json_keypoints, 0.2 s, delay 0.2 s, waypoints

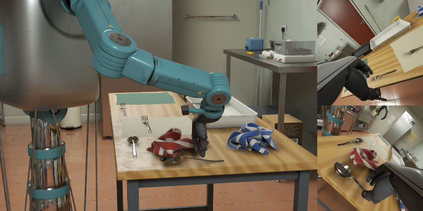R 208 -527 38, 0 0 -100, 55 83 0, 26, tips 15 27 124, 22 68 125, 4 67 125. L 350 176 200, -1 0 -100, -97 23 1, 45, tips 15 -17 124, 21 -77 125, 4 -77 125. Base. Camera -715 -1369 437, 66 73 -21, 74 -67 -1
{"right": {"points": [208.2, -526.7, 158.5, 195.4, -546.1, 38.5, 220.7, -507.8, 38.4], "thumb": [15.0, 26.6, 124.3], "index": [21.6, 67.7, 125.3], "middle": [3.8, 67.3, 125.0]}, "left": {"points": [350.4, 175.9, 320.2, 317.9, 183.8, 200.4, 381.5, 169.0, 200.0], "thumb": [15.4, -16.7, 123.9], "index": [21.0, -76.9, 125.1], "middle": [4.3, -77.1, 125.2]}, "base": [0.0, 0.0, 0.000]}

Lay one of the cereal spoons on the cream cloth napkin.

{"right": {"points": [205.7, -525.9, 139.8, 193.2, -545.2, 19.8, 218.1, -507.1, 19.7], "thumb": [15.1, 26.7, 124.4], "index": [21.6, 67.8, 125.3], "middle": [3.8, 66.4, 124.9]}, "left": {"points": [349.0, 176.3, 319.9, 317.8, 183.9, 199.7, 381.6, 169.0, 200.0], "thumb": [15.5, -16.4, 124.0], "index": [21.0, -77.0, 125.1], "middle": [4.3, -77.0, 125.2]}, "base": [0.0, 0.6, 0.000]}
